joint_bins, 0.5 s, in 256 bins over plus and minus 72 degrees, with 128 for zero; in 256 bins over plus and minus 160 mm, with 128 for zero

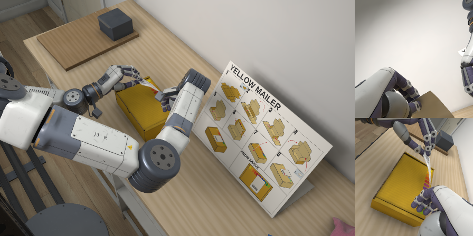R joints 50 39 -64 82 88 -66 -48, 527 -158 984, -13 -8 -99, 16 98 -10, 56, tips 15 11 124, 21 83 125, 4 82 125, -13 83 122, -28 85 109. L joints -5 8 -45 98 82 44 -73, 502 5 1033, 86 -13 -50, -51 -11 -85, 0, tips 15 -43 124, 21 -54 125, 5 -54 125, -12 -50 121, -27 -51 110. Torso joints 900. Base. Camera 72 -798 1907, 38 51 -77, 80 -60 0

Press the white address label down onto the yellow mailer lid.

128 128 128 128 128 128 128 149 128 128 128 128 128 128 128 128 128 128 128 128 128 128 128 131 121 124 118 123 131 131 0 128 128 128 128 128 128 128 128 128 128 128 128 128 128 128 127 128 128 128
